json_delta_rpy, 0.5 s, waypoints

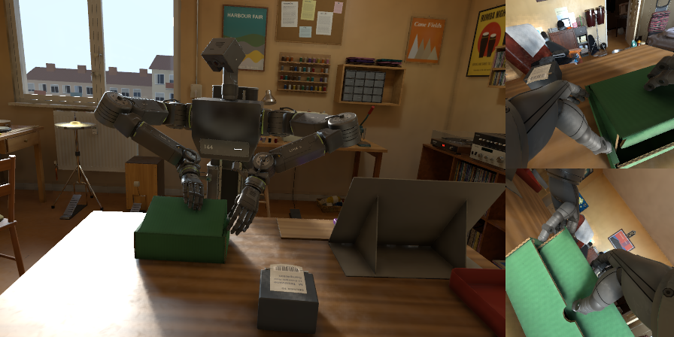R 487 -17 108, 53 5 -85, 73 47 49, 59, tips 13 4 105, 18 75 105, 4 75 105, -11 75 102, -23 76 91. L 511 100 89, 7 -49 -87, -99 -16 1, 81, tips 13 9 103, 17 -89 104, 3 -90 105, -11 -90 102, -24 -88 86. Base. Camera 1441 236 494, -96 -8 -25, -10 99 6

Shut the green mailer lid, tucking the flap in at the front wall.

{"right": {"position": {"x": -13.4, "y": -7.9, "z": -8.6}, "rotation": {"roll": -1.4, "pitch": 13.2, "yaw": 0.2}, "grip": 0.74, "thumb": {"thumb_x": -0.4, "thumb_y": -0.3, "thumb_z": 0.0}, "index": {"index_x": -0.2, "index_y": -0.4, "index_z": -0.3}, "middle": {"middle_x": 0.0, "middle_y": -1.0, "middle_z": 0.0}, "ring": {"ring_x": 0.0, "ring_y": -0.1, "ring_z": 0.0}, "little": {"little_x": 0.0, "little_y": -1.0, "little_z": 0.0}}, "left": {"position": {"x": 0.7, "y": -0.3, "z": -0.7}, "rotation": {"roll": 0.0, "pitch": -0.2, "yaw": 0.1}, "thumb": {"thumb_x": -0.2, "thumb_y": -2.8, "thumb_z": 0.6}, "index": {"index_x": 0.2, "index_y": 0.8, "index_z": 0.4}, "middle": {"middle_x": 0.0, "middle_y": -0.1, "middle_z": 0.0}, "little": {"little_x": 0.5, "little_y": 0.0, "little_z": -0.4}}}
